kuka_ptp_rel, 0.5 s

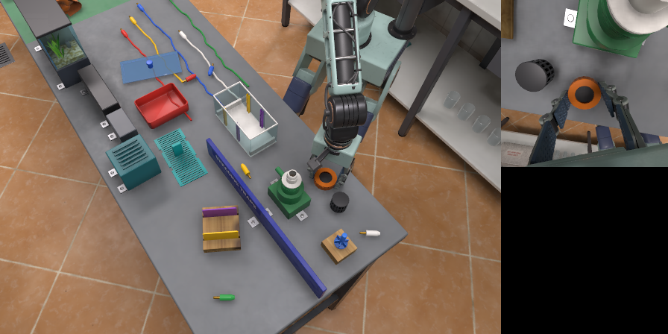R joints 5 35 36 99 -24 54 -146, 493 182 25, -2 0 -100, 11 -99 0, 57. Torso joints 293. Base. Camera 1028 313 963, -41 -29 -86, -56 83 -1

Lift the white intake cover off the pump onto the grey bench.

PTP_REL {A1 0.03, A2 0.09, A3 -0.01, A4 -0.13, A5 -0.02, A6 0.06, A7 -0.09}
GRIP(76.2)
